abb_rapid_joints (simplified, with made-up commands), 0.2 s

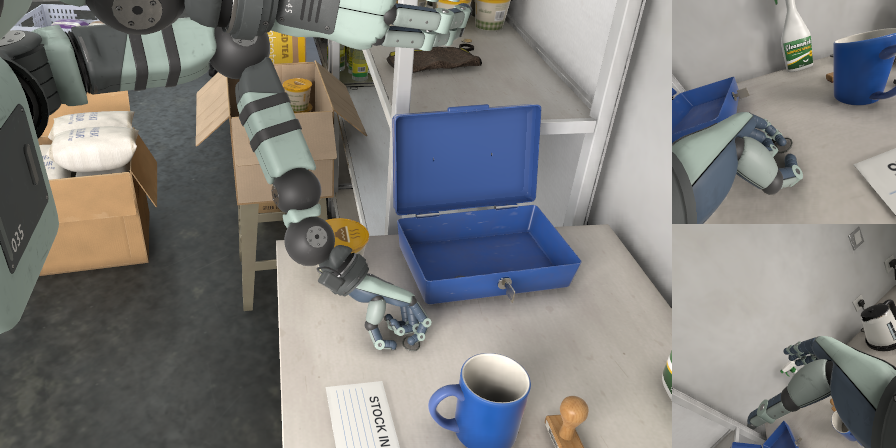R joints 151 44 81 121 66 20 74, 504 -103 546, 66 75 -9, 73 -66 -17, 81, tips 13 -10 103, 18 89 104, 3 90 105, -11 90 102. L joints 94 24 42 97 0 35 -13, 563 45 0, 15 -56 -81, -98 -18 -6, 7, tips 15 -25 90, 15 -54 91, 6 -36 62, -8 -34 56. Torso joints 738. Camera 402 -621 680, 8 82 -57, 100 -9 1
T_ROB_R: MoveAbsJ [151.0,44.1,81.0,121.1,65.9,19.8,73.7], v10, fine, tool0;
T_ROB_R: g_MoveTo 80.6;
T_ROB_R: Set_thumb [12.5,-10.3,103.3];
T_ROB_R: Set_index [17.8,89.0,104.3];
T_ROB_R: Set_middle [3.3,89.6,105.3];
T_ROB_R: Set_ring [-10.6,89.9,102.2];
T_ROB_L: MoveAbsJ [93.8,24.4,41.6,97.1,-0.1,35.4,-12.8], v10, fine, tool0;
T_ROB_L: g_MoveTo 7.4;
T_ROB_L: Set_thumb [14.6,-25.2,90.4];
T_ROB_L: Set_index [14.8,-53.9,91.2];
T_ROB_L: Set_middle [5.7,-36.4,62.2];
T_ROB_L: Set_ring [-8.5,-33.8,55.8];
Set_torso [737.5];

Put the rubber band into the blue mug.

T_ROB_L: MoveAbsJ [93.8,24.6,41.4,97.0,-0.4,35.3,-13.0], v10, fine, tool0;
T_ROB_L: g_MoveTo 2.1;
T_ROB_L: Set_thumb [14.6,-29.2,90.4];
T_ROB_L: Set_index [14.8,-49.9,91.2];
T_ROB_L: Set_middle [5.8,-36.5,62.1];
T_ROB_L: Set_ring [-8.4,-33.9,56.1];
